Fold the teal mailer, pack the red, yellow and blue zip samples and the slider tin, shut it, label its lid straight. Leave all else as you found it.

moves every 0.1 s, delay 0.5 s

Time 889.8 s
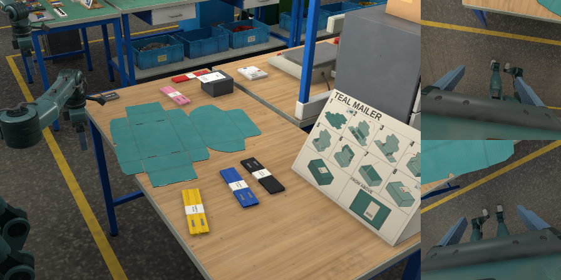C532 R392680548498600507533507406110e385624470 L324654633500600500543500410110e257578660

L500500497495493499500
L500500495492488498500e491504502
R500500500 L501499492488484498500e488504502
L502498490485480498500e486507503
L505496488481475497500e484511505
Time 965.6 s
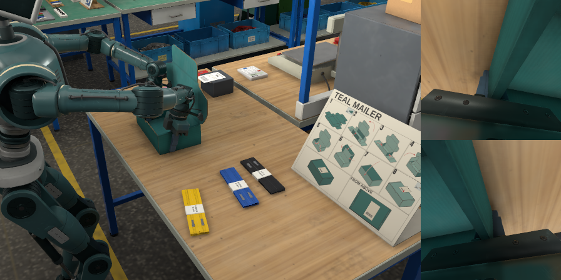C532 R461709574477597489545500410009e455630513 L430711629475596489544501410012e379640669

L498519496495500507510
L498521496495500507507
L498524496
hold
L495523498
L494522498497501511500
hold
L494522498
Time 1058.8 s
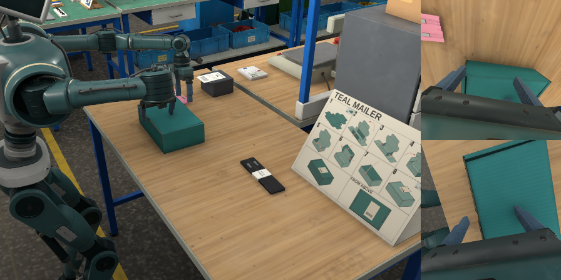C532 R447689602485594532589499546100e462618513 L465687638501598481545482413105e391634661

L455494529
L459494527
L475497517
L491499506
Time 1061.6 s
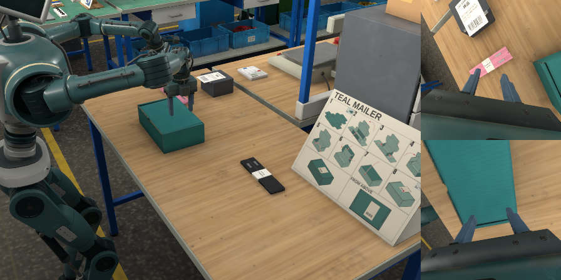C532 R474679591499600501589501545057e460608519 L455675675534587536473545415041e365627681

R499501500 L517503511514515494500e497503501
hold
L501499500500501499500
hold
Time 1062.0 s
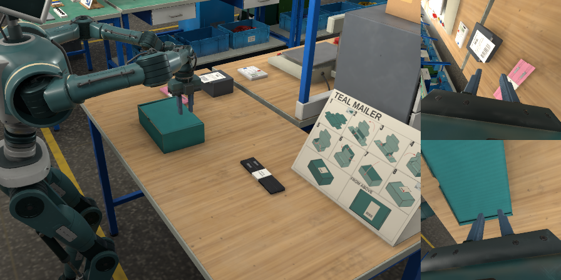C532 R475679591500600500589500545021e460608519 L468677682559568544453573450041e364630681

hold
hold
hold
hold
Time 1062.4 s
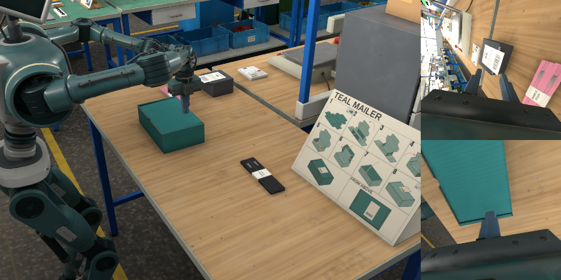C532 R475679591500600500589500545000e460609519 L474678685572556542451583473041e363631681

L499500500
hold
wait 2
L503513503505500491500
L506526504510499482500
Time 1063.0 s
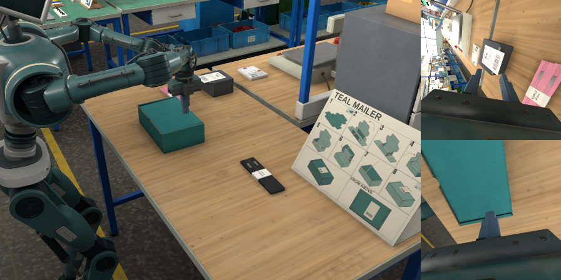C532 R475679591500600500589500545000e460609519 L474678685572556541451583472041e363631681

L507533505512500481500
L510528504511500482500
L514521507507500488500
L518514509
L520506512501500498500
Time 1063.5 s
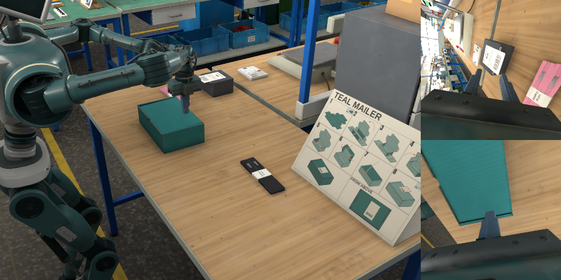C532 R475679591500600500589500545000e460609519 L475681686576548544458588476041e362638681

L518503510
L512500506
hold
hold
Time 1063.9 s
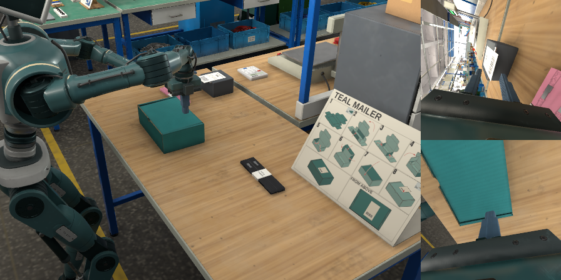C532 R475679591500600500589500545000e460608519 L480691689584525548478597488041e366651675

L499500501
hold
hold
L500500500500500500460
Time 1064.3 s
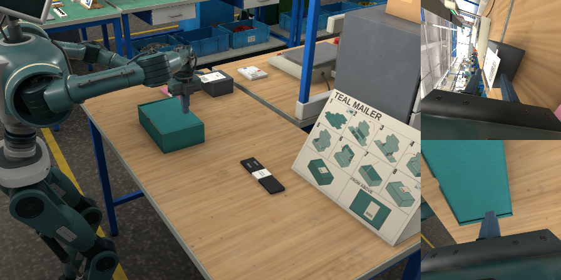C532 R475679591500600500589500545000e460609519 L486693692584524548479597488041e370652672

hold
hold
hold
hold
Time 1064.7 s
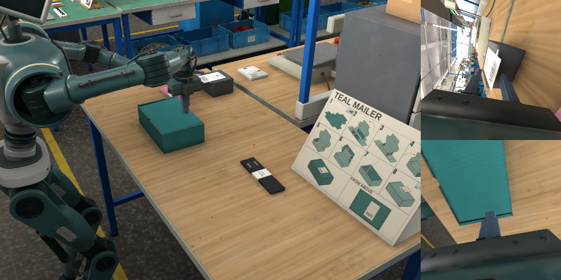C532 R475679591500600500589500545000e460609519 L486693692584524548479597488041e370652672

hold
hold
hold
hold
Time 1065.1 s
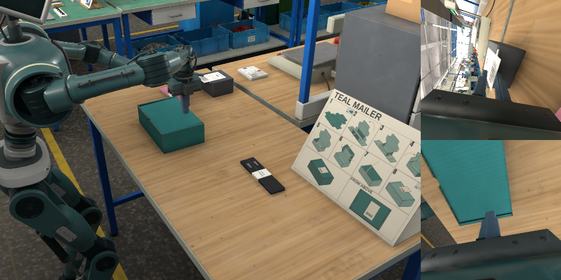C532 R475679591500600500589500545000e460609519 L486693692584524548479597488008e370652672

hold
L500494500
L499488500e499490505
L497481498
L495477497
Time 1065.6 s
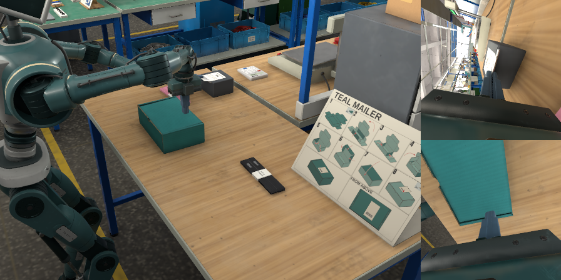C532 R475679591500600500589500545000e460609519 L486693692584524548479597488000e370652672

L493474495
L490471494
L482472486
L473477478
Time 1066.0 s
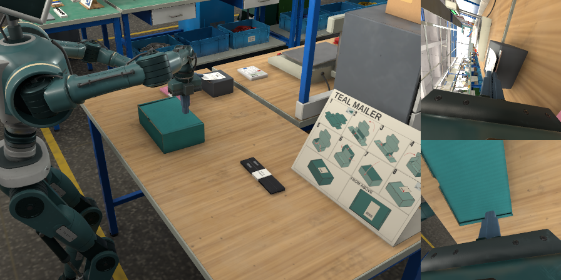C532 R475679591500600500589500545000e460608519 L486689692584524548479597488000e369649674

L469487469500501500500e478492511
L469496464
L470502460500501500500
L470503459
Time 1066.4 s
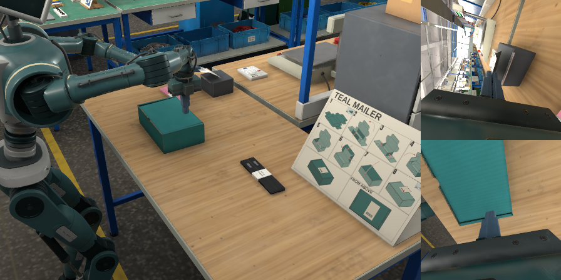C532 R475679591500600500589500545000e460609519 L482678690584524549479597488000e364643679

L470503459500501500500
L470503460e496505500
L470504459
L471503459501501500500
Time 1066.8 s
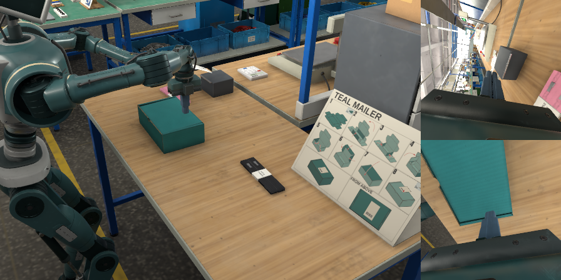C532 R475679591500600500589500545000e460608519 L469673676585524548479597488000e356642682

L470503459
L470503459500501500500
L470503458500501500500e512515490
L472503458e517516487
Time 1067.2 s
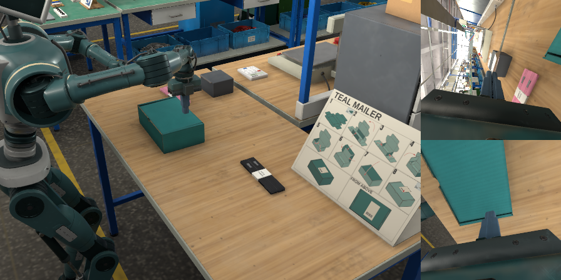C532 R475679591500600500589500545000e460608519 L456674659585524547479597488000e354645682

L482503459
L495504462500500500500
L509504465
L518505465
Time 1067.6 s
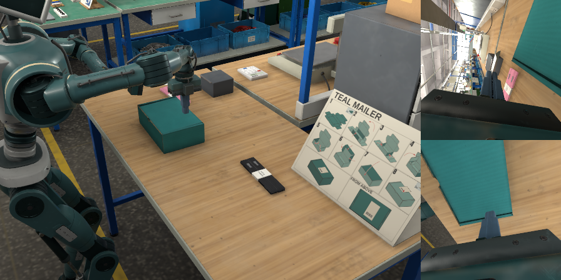C532 R475679591500600500589500545000e460608519 L443674642586524545479597489000e356651679

L523504466e533511471
L523504466500501500500e531508470
L523504467e528507470
L521504469e523507471
